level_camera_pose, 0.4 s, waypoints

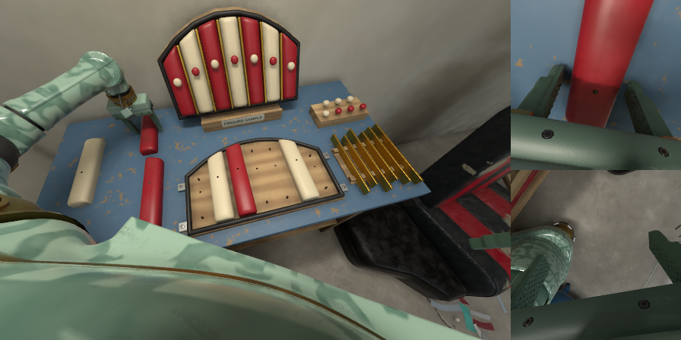R 508 373 24, 1 100 0, 95 -1 -30, 110. L -390 461 437, 0 100 -1, -96 -1 -27, 68. Base. Head 17 60. Camera 478, 0 87 50, 100 0 0
R627593256501600500595499470110 L403615359500600499404499473068 B500500500 E500500

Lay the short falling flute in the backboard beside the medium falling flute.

L403615359500600499404499473063
